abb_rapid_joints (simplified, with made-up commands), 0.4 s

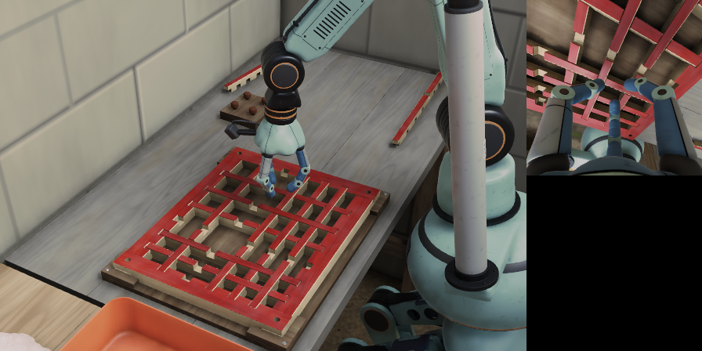R joints -30 1 130 -6 39 129, 277 177 80, 0 4 -100, -8 -100 -4, 34, tips 0 -25 147, 22 13 147, -21 13 147. Torso joints 166. Base. Camera -245 1161 889, 40 -71 -58, -87 -49 0
MoveAbsJ [-30.4,0.9,129.7,-6.0,38.9,129.0], v10, fine, tool0;
g_MoveTo 33.7;
Set_thumb [0.0,-24.6,146.8];
Set_index [21.7,12.9,147.2];
Set_middle [-20.8,13.1,147.1];
Set_torso [165.6];
Set_base [0.0,0.0,0.0];

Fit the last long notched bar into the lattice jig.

MoveAbsJ [-14.3,-7.9,139.3,-2.2,36.8,125.9], v300, fine, tool0;
g_MoveTo 34.2;
Set_thumb [0.0,-24.8,146.8];
Set_index [21.5,12.3,146.9];
Set_middle [-21.3,13.2,147.1];
Set_base [0.0,-0.1,0.0];
